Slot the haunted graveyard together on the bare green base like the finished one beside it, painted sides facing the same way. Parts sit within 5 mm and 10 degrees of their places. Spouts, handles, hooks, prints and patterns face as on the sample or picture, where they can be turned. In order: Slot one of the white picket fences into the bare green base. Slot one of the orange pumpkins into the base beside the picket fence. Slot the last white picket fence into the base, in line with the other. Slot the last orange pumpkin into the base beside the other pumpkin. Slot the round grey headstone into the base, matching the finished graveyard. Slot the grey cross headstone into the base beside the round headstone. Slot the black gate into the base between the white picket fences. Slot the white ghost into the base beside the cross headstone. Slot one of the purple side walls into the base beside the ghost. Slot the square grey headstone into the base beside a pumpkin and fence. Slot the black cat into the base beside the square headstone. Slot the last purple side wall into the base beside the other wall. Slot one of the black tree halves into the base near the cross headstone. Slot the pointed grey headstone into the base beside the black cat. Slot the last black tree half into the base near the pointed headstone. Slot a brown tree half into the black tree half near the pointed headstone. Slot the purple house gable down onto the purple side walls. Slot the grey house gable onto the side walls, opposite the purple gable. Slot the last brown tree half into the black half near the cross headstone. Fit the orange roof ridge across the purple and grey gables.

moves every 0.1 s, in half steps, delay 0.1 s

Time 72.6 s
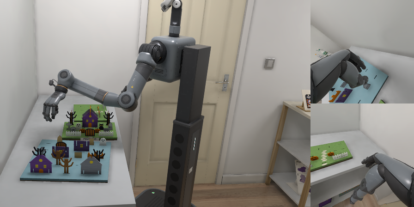C518 R470671789482585451413510549096t517487622i529606623m506607625r482607621e571590835 L386654619499600497527503596021t517472623i525434625m506434625r487460567e481627635

L507516397500470500500e489486486
L507518397500470500500e484484487
L506524398500470500500e480482489
L506532404500474500500
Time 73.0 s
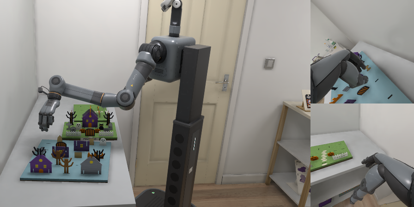C518 R470671789482585451413510549096t517487622i529606623m506607625r482607621e571590835 L388658596500600497504503600021t517472623i525434625m506434625r487460567e479624632

L503542424499482499500
L503548446
L501540470499498501500
L501528490
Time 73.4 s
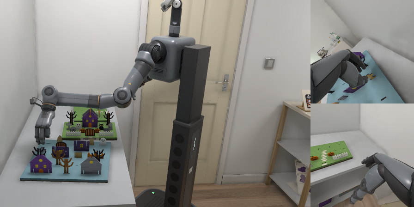C518 R470671789482585451413510549096t517487622i529606623m506607625r482607621e571590835 L389667581502600497493503600021t517472623i525434625m506434625r487460567e475621630

L500516500
hold
hold
hold
